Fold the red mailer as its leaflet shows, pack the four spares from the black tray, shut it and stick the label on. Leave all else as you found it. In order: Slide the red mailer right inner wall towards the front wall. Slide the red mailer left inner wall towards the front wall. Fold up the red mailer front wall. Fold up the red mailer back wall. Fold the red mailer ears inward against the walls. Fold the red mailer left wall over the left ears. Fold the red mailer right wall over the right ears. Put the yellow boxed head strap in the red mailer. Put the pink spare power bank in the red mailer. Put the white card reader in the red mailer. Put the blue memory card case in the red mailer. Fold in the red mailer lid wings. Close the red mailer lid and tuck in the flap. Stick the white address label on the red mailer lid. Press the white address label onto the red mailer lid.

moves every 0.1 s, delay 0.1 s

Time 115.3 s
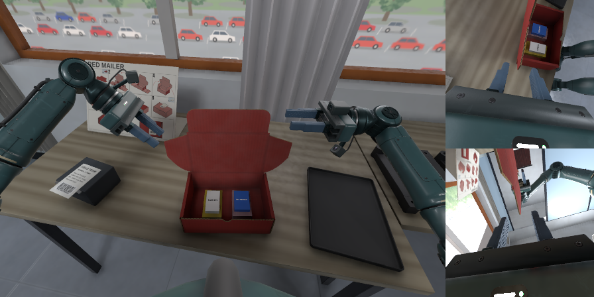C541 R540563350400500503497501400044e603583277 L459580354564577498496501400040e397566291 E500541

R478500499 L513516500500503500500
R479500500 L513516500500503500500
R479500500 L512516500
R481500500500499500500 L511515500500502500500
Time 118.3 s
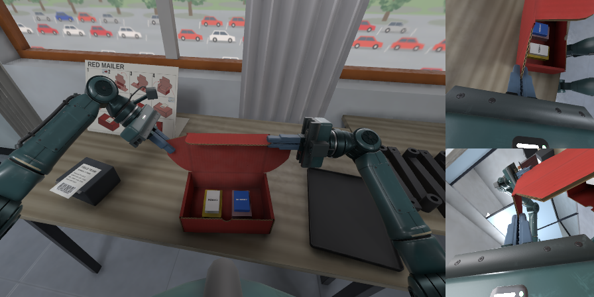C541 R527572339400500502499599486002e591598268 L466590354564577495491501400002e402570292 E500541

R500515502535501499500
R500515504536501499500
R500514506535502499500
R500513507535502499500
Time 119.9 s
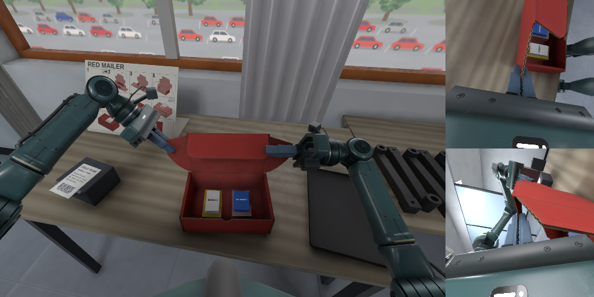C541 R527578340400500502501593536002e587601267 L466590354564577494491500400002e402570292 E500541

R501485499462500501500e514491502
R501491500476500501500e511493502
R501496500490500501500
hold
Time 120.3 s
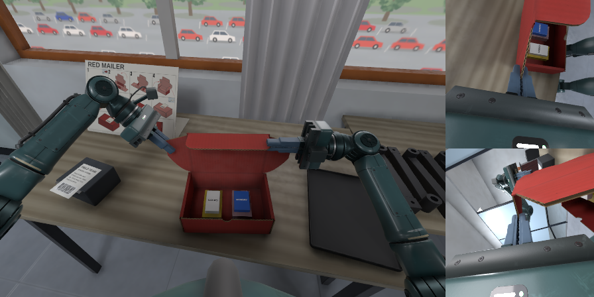C541 R527573339400500502500599488002e592598268 L466590354564577494491500400002e402570292 E500541

hold
R500500500500500500520
hold
hold
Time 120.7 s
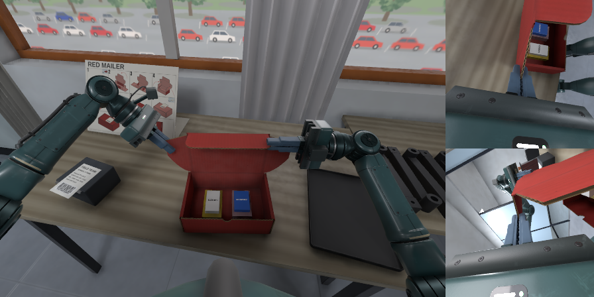C541 R527573339400500502500599487004e592598268 L466590354564577494491500400002e402570292 E500541

R500500500
hold
hold
R504500500500500500518
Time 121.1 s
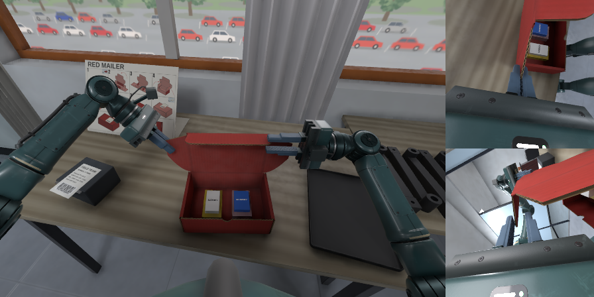C541 R527573339400500502500599487022e592598268 L466590354564577494491500400002e402570292 E500541

R525501500503498499500
R546502501508496497500
R542503504519491493500
R524505506529486488500
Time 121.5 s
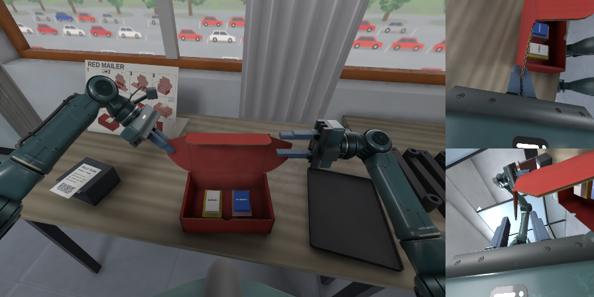C541 R537573339400502500502600492040e596595268 L466590354564577494491500400002e402570292 E500541

R515506508534484486500
R514507508535483486500
R514507508536483485500e510470523
R514506508536483485500e518466516
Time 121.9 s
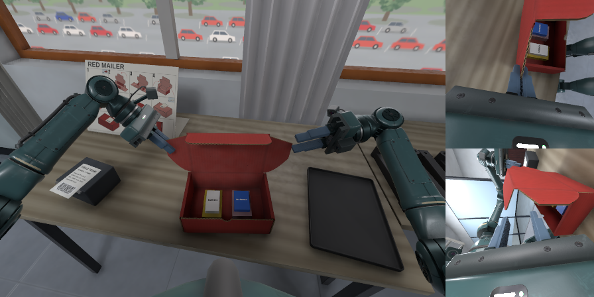C541 R546576342404524483516591538040e597586280 L466590354564577494491500400002e402570292 E500541

R516507508536484485500e520467510
R515507508536484486500e515474506
R514507508536483486500e510482503
R511506509535483486500
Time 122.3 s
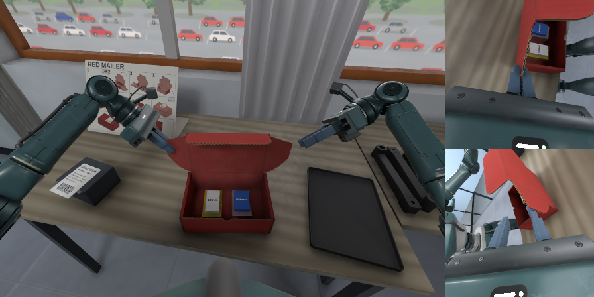C541 R552579345417553481517555582040e604573285 L466590354564577494491500400002e402570292 E500541

R499504511535483485500
R486502512534484486500
R486500508521490492500
R494500504508497497500
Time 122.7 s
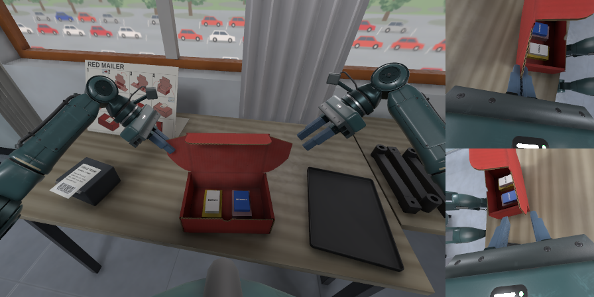C541 R552581350434575495500507600040e605569286 L466590354564577494491500400002e402570292 E500541

R500500501501500500500
hold
hold
hold
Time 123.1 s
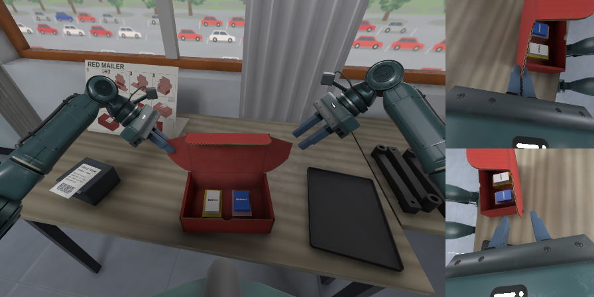C541 R551581351436577498497500600040e605569286 L466590354564577494491500400002e402570292 E500541

hold
R495506500
R489512500500501500500
R486516499
R488515499500501500500
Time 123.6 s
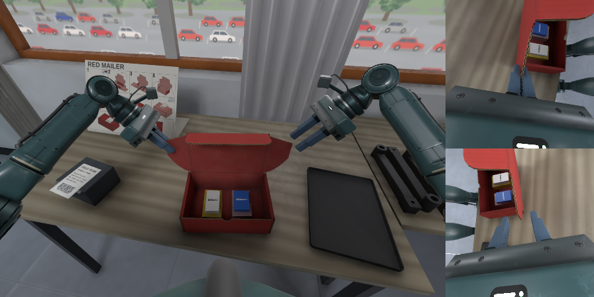C541 R549583351436577498497500600040e604571286 L466590354564577494491500400002e402570292 E500541

R487515500
R488514500
R492509500
hold
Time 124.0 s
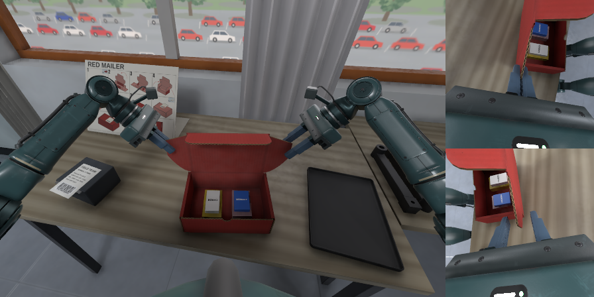C541 R543589351436577499498500600040e602574285 L466590354564577494491500400002e402570292 E500541

hold
R500500500500501500460
hold
R501500500500500500500
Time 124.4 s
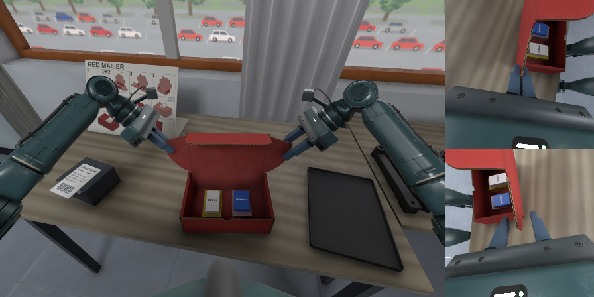C541 R543590351436577499499500600031e602575285 L466590354564577494491500400002e402570292 E500541

hold
hold
hold
hold
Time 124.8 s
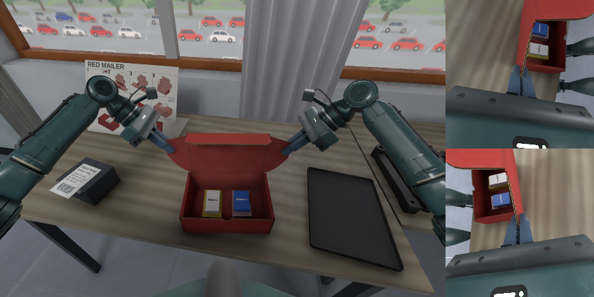C541 R543590351436577499498500600003e602575285 L466590354564577494491500400002e402570292 E500541

hold
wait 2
R499500495500514500500 L500500495500488500500
R499500490500527500500 L500500491499475500500
R498500487500533500500 L502500488500470500500
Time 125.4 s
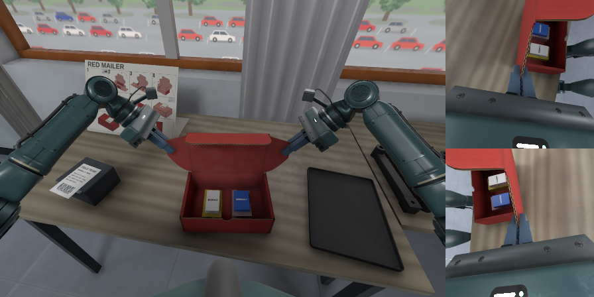C541 R543590349436577508512500599002e606577279 L466590353564577502502501400002e397572287 E500541

R497500488500533500500 L502500489499470500500
R495500489499534500500 L503500489499470500500
R494500490499534500500 L504500490499470500500
R492500490499534500500 L505500491499470500500
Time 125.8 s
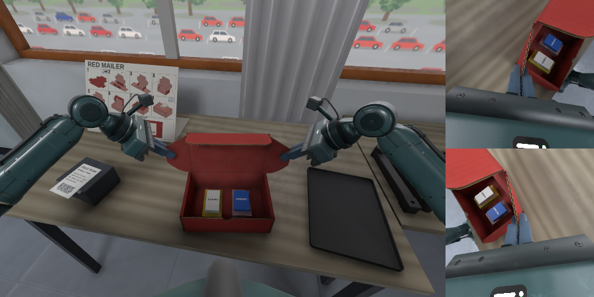C541 R541590345445576534552499585002e611580271 L467590349559576526540501408002e391575279 E500541

R491501491498533500500 L506500492499470501500
R490501493498533500500 L507501493499470501500
R490502494499533500500 L508501494499470500500
R489502496499533500500 L508501495499470500500
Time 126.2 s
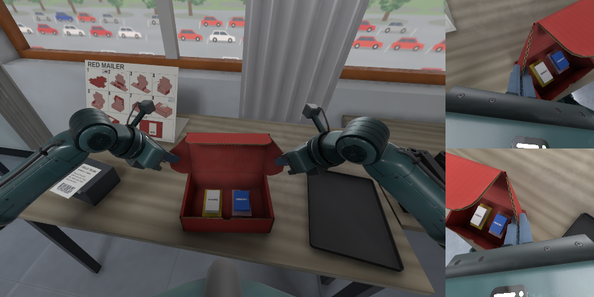C541 R537590341471576558589499545002e604586272 L471590345540576551578501438002e393579278 E500541

R488502497498534500500 L509501496499470500500
R488502499498534500500 L509501497499469500500
R489503499500531501500 L510501498499469500500
R494506495506520501500 L510501499499469500500
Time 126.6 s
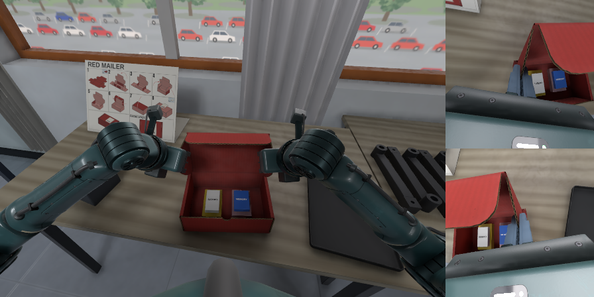C541 R532590340502576565600500497003e586591282 L475590343515576563597500477002e408584285 E500541

R498509490514508500500 L509502499500472500500
R501512488518502500500 L505503495506482499500
R502514488519500499500 L500506490513492499500
R502516489519500499500 L497509488517497499500
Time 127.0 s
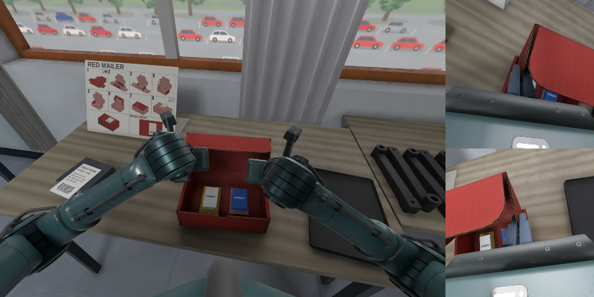C541 R530592335509560579599503486003e589595274 L479591341495570571600499508002e415588287 E500541

R502517490518501499500 L497510489517498500500
R502518490518501499500 L498511490517498500500e486507483
R502518491518501498500 L498512490517498500500e488507483
R503519492518501499500 L498513491517498499500e490508483
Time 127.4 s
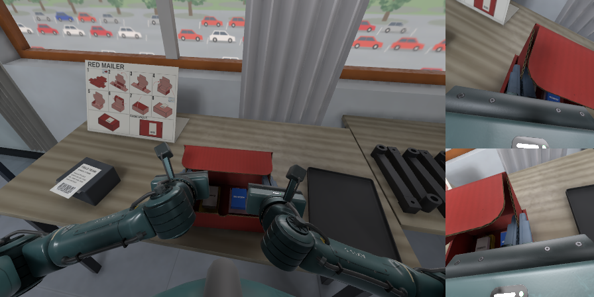C541 R530597331509534593599507488002e596598263 L478595336496547588600496507002e409592278 E500541

R503518493516501499500 L498514492517498499500
R503513496510501499500 L497515493518499500500
R502508499e500500499 L498514494517499500500
L498509496512499500500
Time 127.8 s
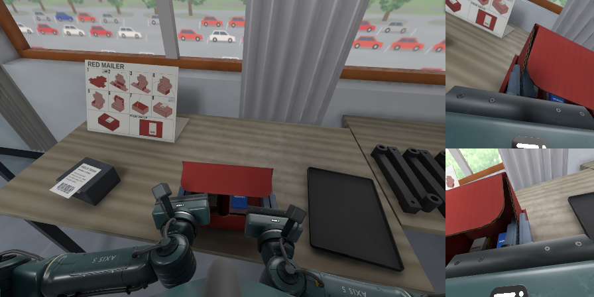C541 R530601328509514599599508490003e598599258 L478600332496526596600493507002e407594273 E500541

hold
hold
hold
R506503500497495495520
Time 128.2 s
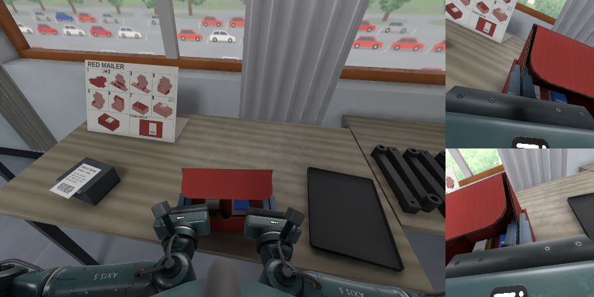C541 R530602328510514599599508489003e598599259 L478602331496517598599492506002e406595271 E500541

R508503498497489491500
R509505486498486493500
R506506473499486498500
R506508465499485499500
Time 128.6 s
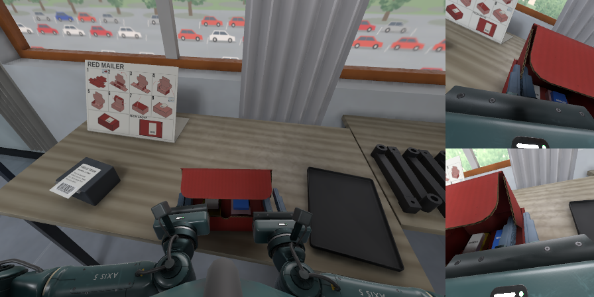C541 R532603324495515599600499505023e610591254 L478602331495517598599492506002e406595270 E500541

R509508468499484500500
R521505479500483500500e541450483
R533503494498484497500
R535509517492493486500
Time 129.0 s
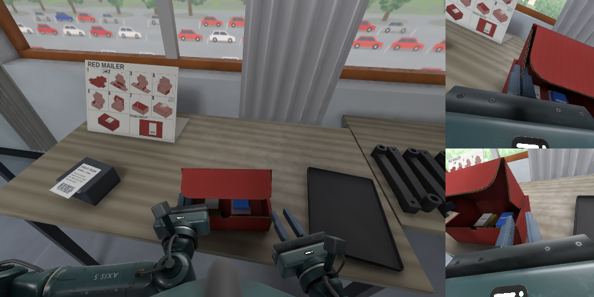C541 R539605313473516595596499528023e626571246 L478602331495516599599492506002e406595270 E500541

R529516535487502474500
R524519544484505466500
R523518543483505464540
R516505533482501465540
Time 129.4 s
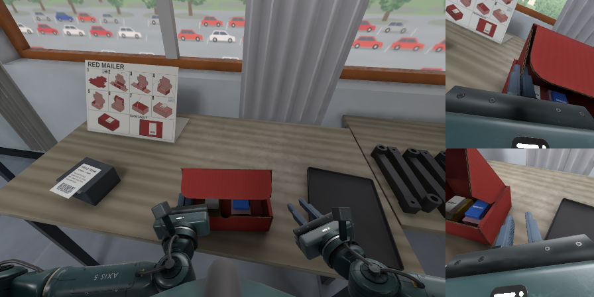C541 R551612327485542589590468530023e626567255 L478602331495516599599492506002e406595270 E500541

R505488518480494467540e489488540
R492467500480486472540
R482452486480481477540
R477445478481479481540
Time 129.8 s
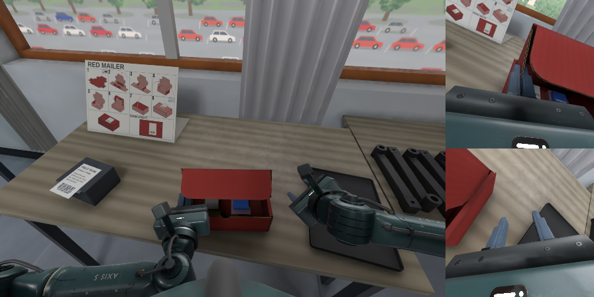C541 R552604332500568573564444552056e622560270 L478602331495516599599492506002e406595270 E500541

R476444477481478482535
R474446478480477484500
R471449481477477488500
R465463491472479498500
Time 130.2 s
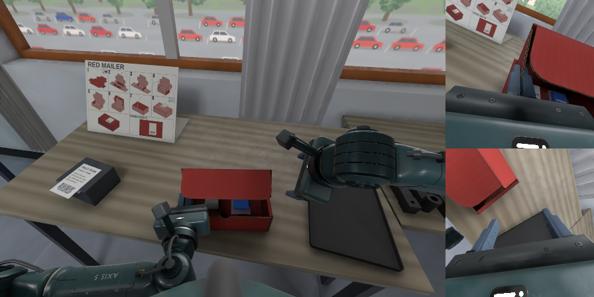C541 R542580323499586551528452583092e613547287 L478602331495516599599492506002e406595270 E500541

R461480503468484509500
R459493512465488516500
R459501515465490519476
R462510512472493517500
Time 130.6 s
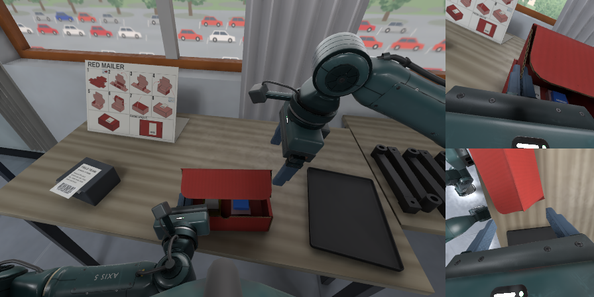C541 R528573325483598511511491599095e603546296 L478602331495516599599492506002e406595270 E500541

R466517507480496512500e475516512
R472522501490498506500
R478524497
R481525495500500501500
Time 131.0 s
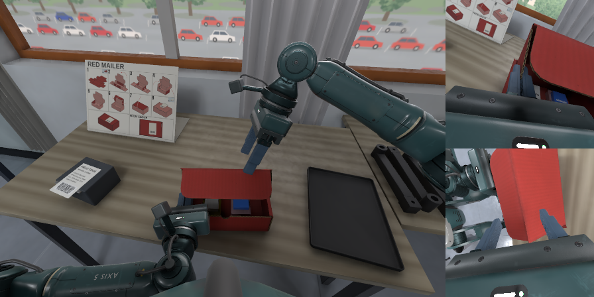C541 R512580328466591479502523597071e591553302 L478602331495516599599492506002e406595270 E500541

R482523495
R488515497
hold
hold
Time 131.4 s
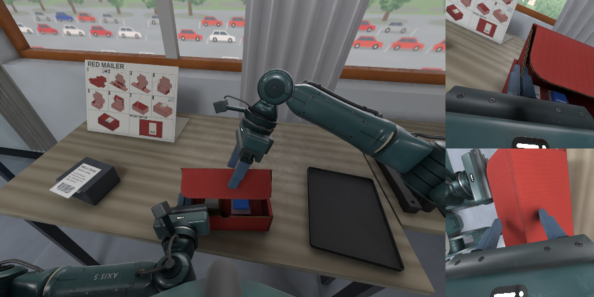C541 R507587326465591479502523597071e588557302 L478602331495516599599492506002e406595270 E500541

hold
R500501500 L497500501500505505520
L494501498500511509500
L493502486501514507500
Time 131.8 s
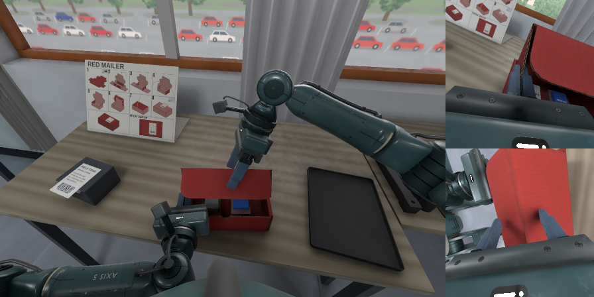C541 R506587326465591479502523597071e588557302 L477602331499516599600497501010e401592270 E500541

L494503473501515503500e467480485
L493506466500515501500e466477481
R500501499501500499491 L490507468500516500500
R500505498509500499500 L479504480500517500500
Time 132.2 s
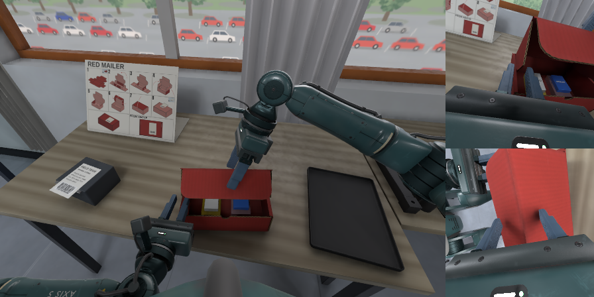C541 R506587326465591479502523597071e588557302 L474603322517516597598502482022e390586265 E500541

R500509497517500500489 L467501494499517500504
R501511496520500500500 L461500507494520503500
R501511497519501499497 L461500513489522506500
R500510498517500499494 L463500515486520506500
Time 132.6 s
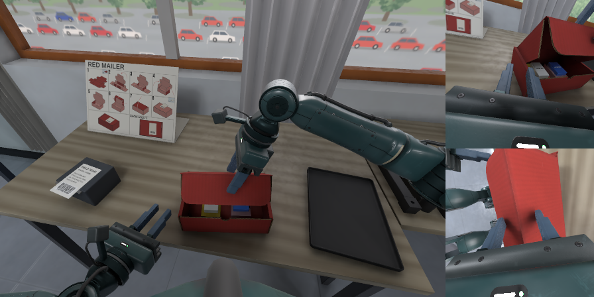C541 R507591325466594501502499600054e594558299 L460605319545522587589502454026e369557250 E500541

R500508498514500500500 L468500515485515503500
R500507499511500500500 L474500515486510501500
R500507499510500499497 L476500515486508500500
R500507499510500499500 L473501515485508499500
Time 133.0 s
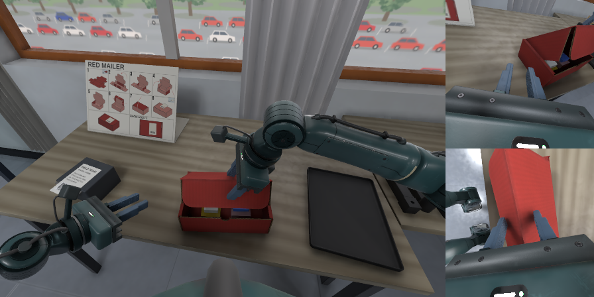C541 R506594324466592520502479598049e596560297 L447605325559540570578494437026e366544243 E500541

R500510497513500500497 L462499516478507496500
R500513496516500500500 L449495516470504491500
R500515496516500499500 L440491510465499485500
R500514496514500499500 L437491500462494480500
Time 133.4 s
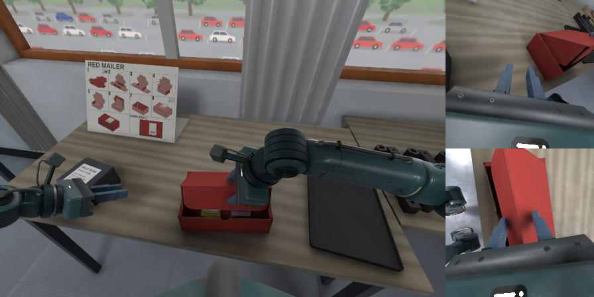C541 R506598322466586539502460591046e598564294 L429603332568556548571465439026e366541243 E500541

R501513497512500499500 L437493489463489475500
R501512497510500500500 L439497483466486472500
R501510498508501500503 L441505482471483468500
R501509498506500499514 L444513485476482466500
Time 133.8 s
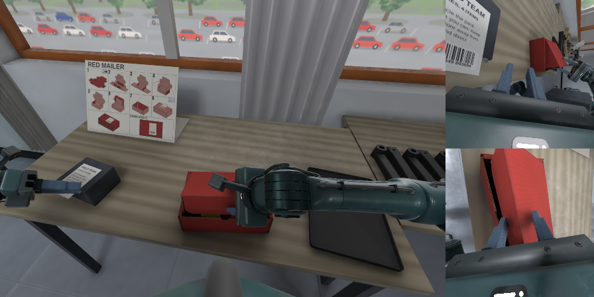C541 R506602321467579552502446584046e599568292 L405600328580551533559423476026e366541242 E500541

R500507497499500499500 L450521492482483469500
R500505496490500500500e500494504 L458525501488485473500
R499504493484500500512 L466526506492486477500
R499506491485500501500 L480518504495491486500
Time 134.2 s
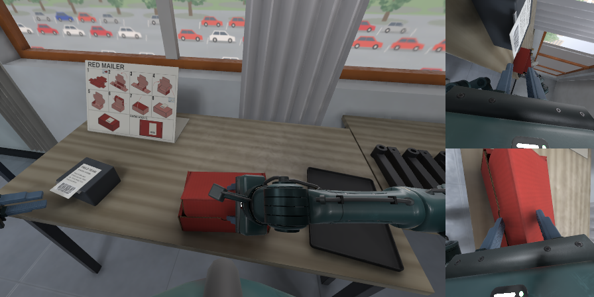C541 R506605319467579551502446584061e599568292 L384607325587522543520403511026e368552249 E500541

R499509490487500501500
R500512492489500500500
R500511495491500500500
R500512497494500500500
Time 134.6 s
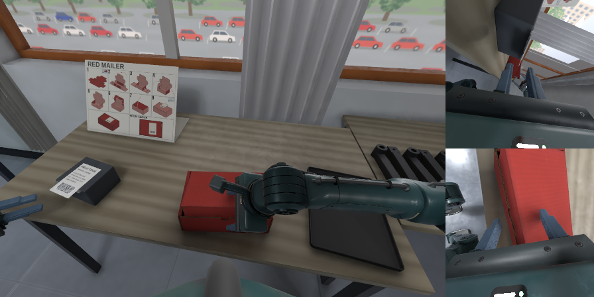C541 R506608316467588534502465594073e599568292 L379611326586514549506402516026e371559253 E500541

R500513498496500500500
R500512499
R500509500
R500506500
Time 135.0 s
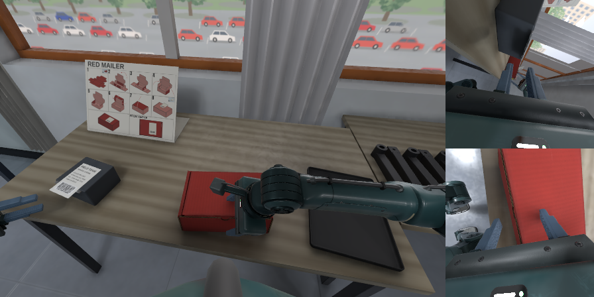C541 R506613315467589530502469595073e599569291 L379611326586514549507402516026e371559253 E500541

R500504500
hold
R500500500
R500491500
